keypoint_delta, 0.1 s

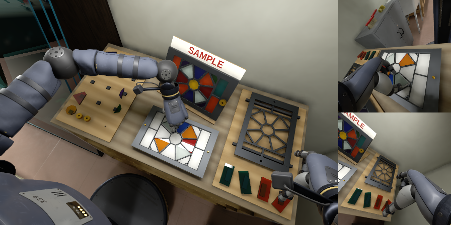R 278 459 47, 0 100 0, 54 0 84, 72, tips 15 -12 123, 15 106 124, 6 44 74, -10 40 66, -21 39 60. L -10 660 253, -5 100 -2, -34 0 94, 20, tips 15 -22 125, 15 -70 125, 6 -45 63, -10 -43 56, -22 -42 51. Base. Camera 708, -2 91 42, 100 3 0

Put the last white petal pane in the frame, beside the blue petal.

R500500500502500504497500496t500500500i500500500m500500500r500500500l500500500 L500503500506500486495500515t501488498i501512497m500500500r500501501l500500500 B500500500
